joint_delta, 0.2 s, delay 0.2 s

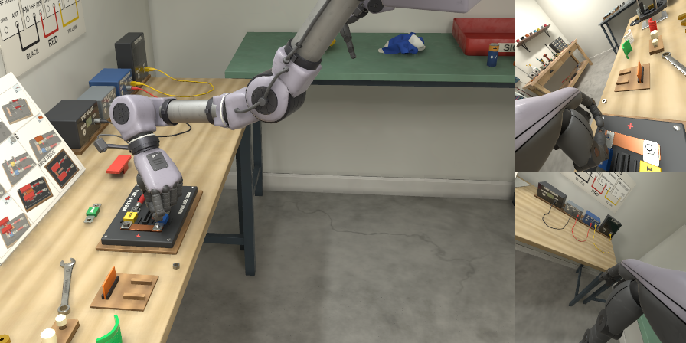R joints -26 60 114 34 -44 31, 408 -474 183, 0 0 -100, 100 0 0, 96, tips 15 -12 123, 26 105 124, 5 106 125, -16 106 122, -40 102 103. L joints 26 4 54 -14 -113 150, 428 381 56, 0 1 -100, 90 -43 0, 2, tips 15 -34 109, 22 -56 109, 5 -45 63, -12 -42 56, -28 -40 51. Torso joints 638. Base. Camera -304 1189 704, 46 -76 -46, -86 -50 -3

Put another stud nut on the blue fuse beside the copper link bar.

R500500500501500499500 L516503463526512535498t501495498i500504498m500500500r500500501l500500500 B500500500
